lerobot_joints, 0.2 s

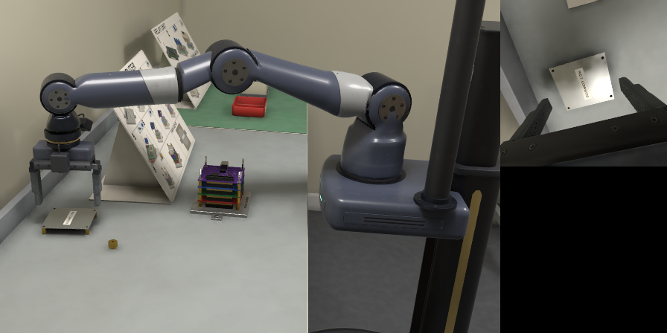R joints -21 81 12 0 87 -76, 704 249 61, 0 0 -100, -99 -12 0, 108. Torso joints 537. Base. Camera 263 1322 605, 6 -92 -38, -100 -8 4
{"j1.pos": -21.1, "j2.pos": 80.7, "j3.pos": 11.7, "j4.pos": 0.1, "j5.pos": 87.4, "j6.pos": -75.6, "grip.pos": 98, "t1.pos": 536.6, "forward.pos": 0.0, "left.pos": 0.0, "turn_left.pos": 0.0}

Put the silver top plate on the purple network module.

{"j1.pos": -21.0, "j2.pos": 81.0, "j3.pos": 12.2, "j4.pos": 0.1, "j5.pos": 86.6, "j6.pos": -75.6, "grip.pos": 98, "t1.pos": 536.5, "forward.pos": 0.0, "left.pos": 0.1, "turn_left.pos": 0.0}
